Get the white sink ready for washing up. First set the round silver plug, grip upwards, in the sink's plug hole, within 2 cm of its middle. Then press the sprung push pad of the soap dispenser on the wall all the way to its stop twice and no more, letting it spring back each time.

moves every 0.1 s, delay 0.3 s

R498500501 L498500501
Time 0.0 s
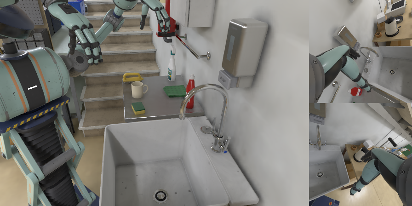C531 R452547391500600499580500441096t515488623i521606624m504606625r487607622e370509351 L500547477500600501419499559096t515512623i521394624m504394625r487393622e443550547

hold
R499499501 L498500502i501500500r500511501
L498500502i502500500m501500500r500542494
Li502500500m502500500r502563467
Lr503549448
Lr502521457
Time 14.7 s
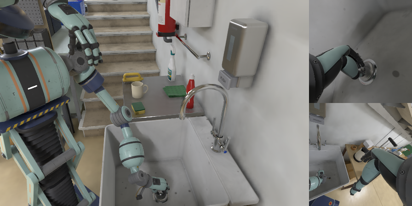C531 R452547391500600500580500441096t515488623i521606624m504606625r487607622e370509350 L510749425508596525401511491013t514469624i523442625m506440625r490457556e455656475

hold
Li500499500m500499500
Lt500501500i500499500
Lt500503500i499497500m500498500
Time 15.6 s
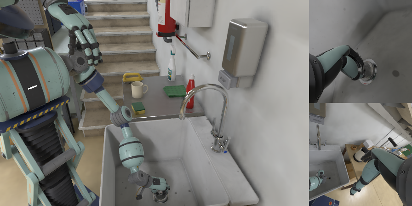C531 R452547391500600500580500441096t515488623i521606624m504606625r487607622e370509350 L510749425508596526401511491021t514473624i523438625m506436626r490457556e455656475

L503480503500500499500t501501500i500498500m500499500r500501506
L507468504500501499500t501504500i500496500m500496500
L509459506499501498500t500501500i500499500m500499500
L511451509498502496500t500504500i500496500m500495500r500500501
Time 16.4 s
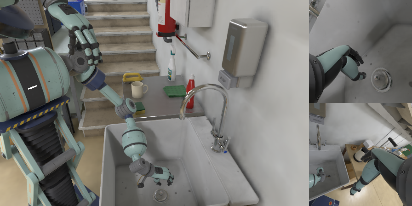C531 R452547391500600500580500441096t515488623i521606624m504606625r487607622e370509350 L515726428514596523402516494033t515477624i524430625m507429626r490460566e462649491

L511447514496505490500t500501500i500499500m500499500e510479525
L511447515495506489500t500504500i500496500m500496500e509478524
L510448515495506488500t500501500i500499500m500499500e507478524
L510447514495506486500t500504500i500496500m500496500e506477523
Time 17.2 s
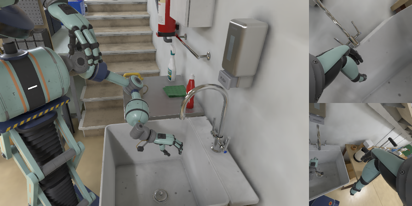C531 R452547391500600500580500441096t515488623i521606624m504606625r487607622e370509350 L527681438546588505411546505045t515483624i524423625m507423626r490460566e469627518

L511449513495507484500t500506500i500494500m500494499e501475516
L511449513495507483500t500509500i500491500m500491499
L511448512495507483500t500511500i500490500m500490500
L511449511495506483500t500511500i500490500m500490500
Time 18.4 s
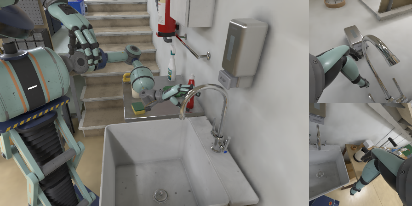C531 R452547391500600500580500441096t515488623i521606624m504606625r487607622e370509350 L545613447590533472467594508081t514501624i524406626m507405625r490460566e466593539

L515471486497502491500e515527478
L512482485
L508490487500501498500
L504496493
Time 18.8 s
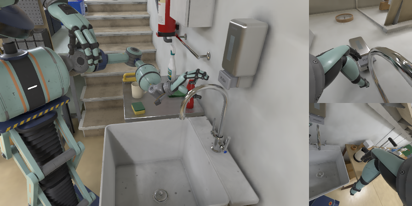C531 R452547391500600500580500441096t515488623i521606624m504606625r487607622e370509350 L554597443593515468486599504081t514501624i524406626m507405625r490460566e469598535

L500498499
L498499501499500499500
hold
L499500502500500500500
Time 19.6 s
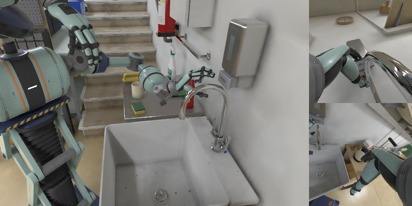C531 R452547391500600500580500441096t515488623i521606624m504606625r487607622e370509350 L556594439593513467488599504081t514501624i524406626m507405625r490460566e471601532

L503502503
L503502502
L502501502
L502501503
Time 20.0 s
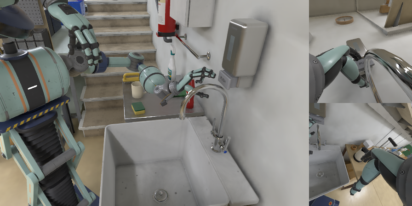C531 R452547391500600500580500441096t515488623i521606624m504606625r487607622e370509350 L558595439593513467488599504081t514501624i524406626m507405625r490460566e471602531

L503500503
L504500503
L503499503
L503499502
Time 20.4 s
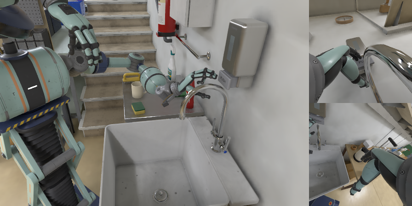C531 R452547391500600500580500441096t515488623i521606624m504606625r487607622e370509350 L559596439593513467488599504081t514501624i524406626m507405625r490460566e471603531

L503499502
L503499502
L503499503
R498500501 L497499501
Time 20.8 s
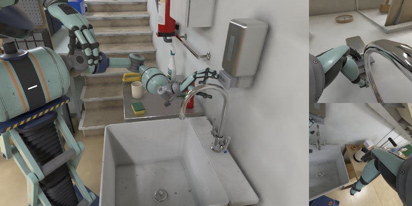C531 R452547391500600500580500441096t515488623i521606624m504606625r487607622e370509350 L562596440593513467488599504081t514501624i524406626m507405625r490460566e472603530

Lm499500501
hold
R499499501
hold
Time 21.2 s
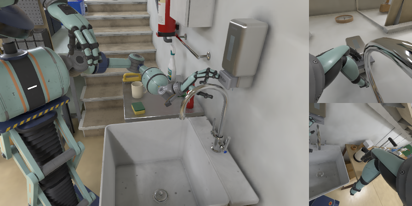C531 R452547391500600500580500441096t515488623i521606624m504606625r487607622e370509350 L561596440593513467488599504081t514501624i524406626m507405625r490460566e472603530

hold
Lm500500499
hold
hold
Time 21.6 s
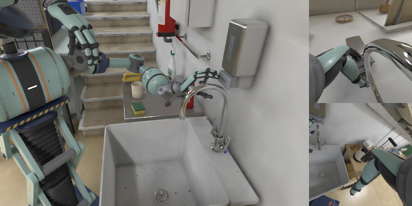C531 R452547391500600500580500441096t515488623i521606624m504606625r487607622e370509350 L561596440593513467488599504081t514501624i524406626m506406626r490460566e472603530

L501499503
L517499505
L528499507m500500501
L503500503
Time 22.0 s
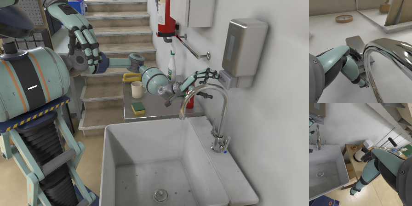C531 R452547391500600500580500441096t515488623i521606624m504606625r487607622e370509350 L562596440593513467488599504081t514501624i524406626m506406625r490460566e472603530

L478503499m498495503
L479503498m497495502
L490501500
Lm499500500
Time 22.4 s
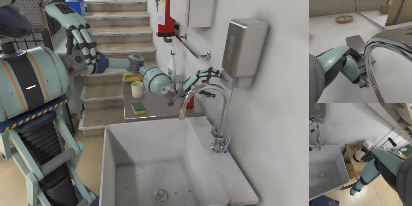C531 R451547391500600500580500441096t515488623i521606624m504606625r487607622e370509350 L562596440594512467489599504080t514501624i524406626m507407625r490460566e471604530

L499497502m500501499
L519498505
L535500507
L510501503
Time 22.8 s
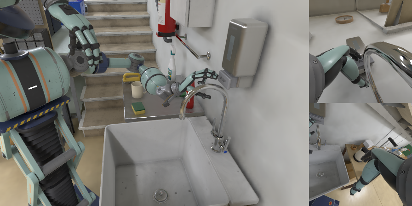C531 R451547391500600500580500441096t515488623i521606624m504606625r487607622e370509350 L560596440593513467488599504081t514501624i524406626m506405625r490460566e471603531

L475503499
L458501498m498498502
L451498500m499499501
L450493507m500500501
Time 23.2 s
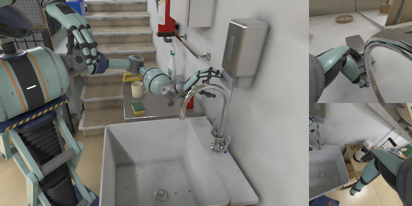C531 R452547391500600500580500441096t515488623i521606624m504606625r487607622e370509350 L561596440594512467489599504081t514501624i524406626m507406625r490460566e471604530

L452490513m500501500
L460490515
L469492514
L478494512
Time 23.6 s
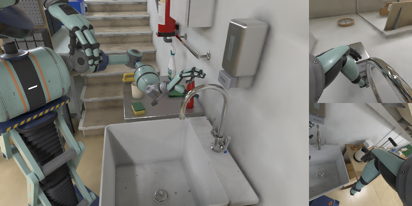C531 R452547391500600500580500441096t515488623i521606624m504606625r487607622e370509350 L542594441593513467488599504081t514501624i524406626m506405626r490460566e467595537

L483495510
L489497506
hold
hold
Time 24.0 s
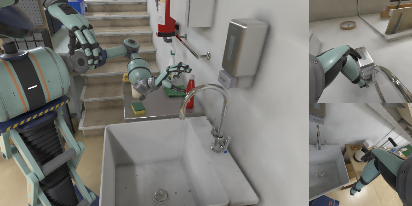C531 R452547391500600500580500441096t515488623i521606624m504606625r487607622e370509350 L532591446593513467488599504081t514501624i524406626m506406626r490460566e464584541

hold
hold
hold
L497499502
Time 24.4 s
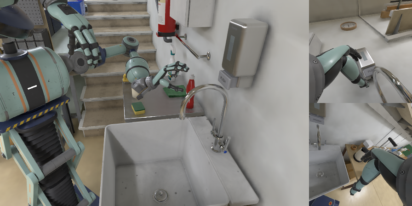C531 R452547391500600500580500441096t515488623i521606624m504606625r487607622e370509350 L531591446593513467488599504081t514501624i524406626m506406626r490460566e463583542

hold
L498500503
hold
hold
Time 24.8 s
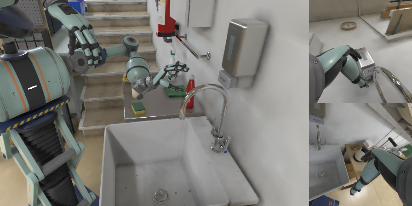C531 R452547391500600500580500441096t515488623i521606624m504606625r487607622e370509350 L531591446593513467488599504081t514501624i524406626m506406626r490460566e463583542

hold
hold
hold
hold
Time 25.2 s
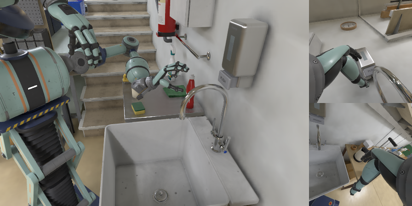C531 R452547391500600500580500441096t515488623i521606624m504606625r487607622e370509350 L531591446593513467488599504081t514501624i524406626m506406626r490460566e463583542

hold
hold
hold
hold
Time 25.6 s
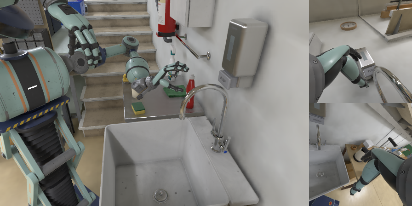C531 R452547391500600500580500441096t515488623i521606624m504606625r487607622e370509350 L531591446593513467488599504081t514501624i524406626m506406626r490460566e463583542

hold
hold
hold
hold
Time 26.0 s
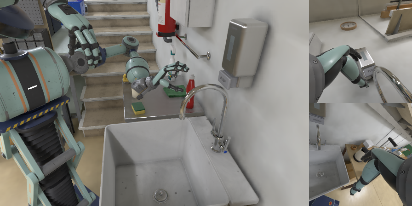C531 R452547391500600500580500441096t515488623i521606624m504606625r487607622e370509350 L531591446593513467488599504081t514501624i524406626m506406626r490460566e463583542

hold
hold
hold
hold
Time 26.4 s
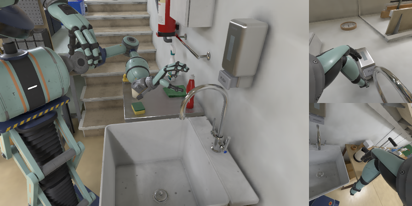C531 R452547391500600500580500441096t515488623i521606624m504606625r487607622e370509350 L531591446593513467488599504081t514501624i524406626m506406626r490460566e463583542

hold
hold
hold
hold
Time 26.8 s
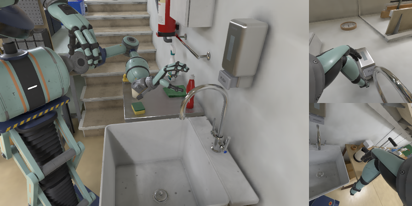C531 R452547391500600500580500441096t515488623i521606624m504606625r487607622e370509350 L531591446593513467488599504081t514501624i524406626m506406626r490460566e463583542

done
